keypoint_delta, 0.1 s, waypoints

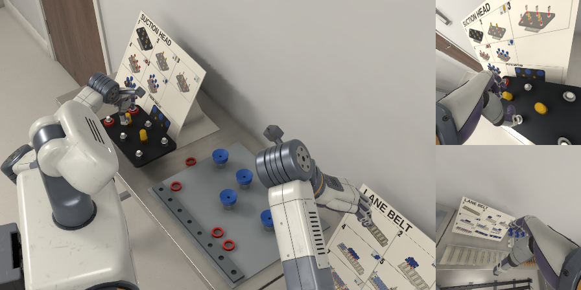R 180 926 737, 0 100 0, 96 0 28, 96, tips 15 -12 123, 21 106 124, 4 106 125, -13 107 122, -28 104 102. L -316 1325 1482, 5 100 -3, -17 -2 -99, 27, tips 16 -18 107, 16 -76 108, 7 -44 74, -10 -40 64, -21 -39 59. Base. Camera 1445, -2 70 71, 100 3 0

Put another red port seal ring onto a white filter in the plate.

R500501500t500500500 L568495468492499494524498493t500499500i500500500m500500500r500500501l500500500 B500500500
